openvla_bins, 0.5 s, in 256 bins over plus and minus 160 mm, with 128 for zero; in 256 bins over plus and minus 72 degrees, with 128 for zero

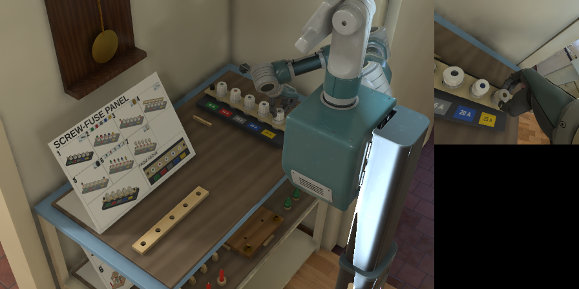R 206 -111 1921, 0 74 67, 72 -47 51, 27, tips 15 25 124, 24 68 125, 6 66 124, -10 43 56, -22 42 51. Base. Camera 1309, 0 -74 -67

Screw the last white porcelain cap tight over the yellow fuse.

128 127 128 128 117 119 84 124 110 132 129 137 130 128 135 130 128 128 128 128 128 128 128 128 128
